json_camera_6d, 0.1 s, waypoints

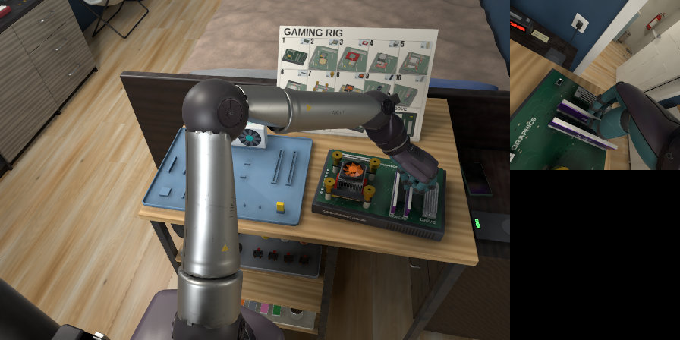R 364 39 867, 9 69 72, 91 23 -34, 0, tips 14 38 123, 23 53 125, 7 54 125, -11 43 56, -22 42 51. Base. Camera 774, -8 -68 -73
{"arm": {"position": [0.364, 0.039, 0.867], "rotation": [0.404, -0.684, 0.607, 0.910, 0.235, -0.341], "gripper": 0.000, "thumb": [0.014, 0.038, 0.123], "index": [0.023, 0.053, 0.125], "middle": [0.007, 0.054, 0.125], "ring": [-0.011, 0.043, 0.056], "little": [-0.022, 0.042, 0.051]}, "base": [0.000, 0.000, 0.000]}

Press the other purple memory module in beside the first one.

{"arm": {"position": [0.362, 0.047, 0.875], "rotation": [0.405, -0.679, 0.612, 0.910, 0.239, -0.338], "gripper": 0.000, "thumb": [0.021, 0.080, 0.097], "index": [0.018, 0.030, 0.113], "middle": [0.004, 0.034, 0.112], "ring": [-0.010, 0.042, 0.057], "little": [-0.021, 0.042, 0.051]}, "base": [0.000, 0.000, 0.001]}
